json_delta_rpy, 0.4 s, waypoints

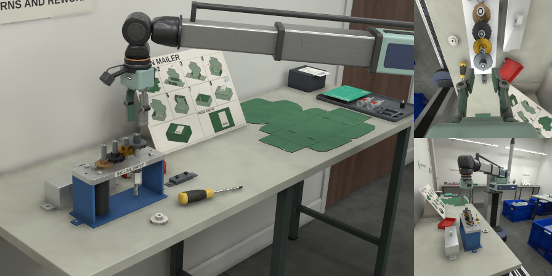R 666 -629 1009, 0 0 -100, 0 -100 0, 36. Camera 1678 520 1581, -69 -62 -38, -68 73 5

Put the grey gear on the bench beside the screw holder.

{"arm": {"position": {"x": 0.4, "y": -0.3, "z": -50.6}}}
